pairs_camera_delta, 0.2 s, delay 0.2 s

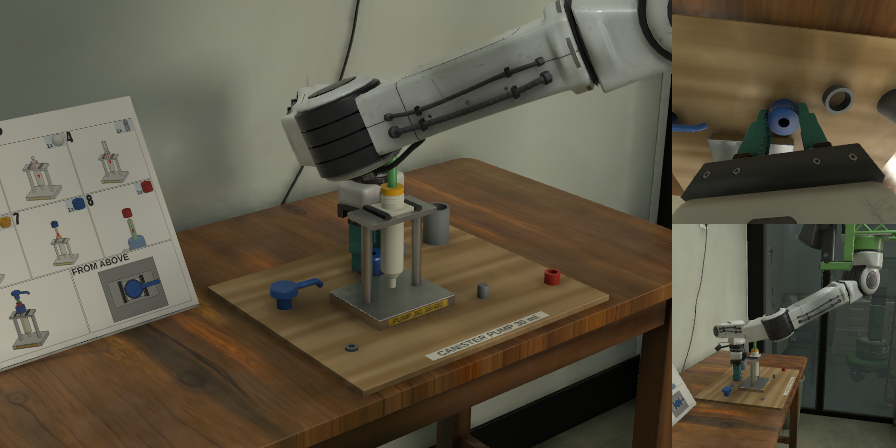R 51 49 1588, 2 93 37, 62 -30 73, 40. Base. Camera 663, -1 -93 -37

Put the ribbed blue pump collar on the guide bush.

position x=+0 y=-21 z=-8 grip=-11 | base forward=+0 left=+0 turn_left=+0.0
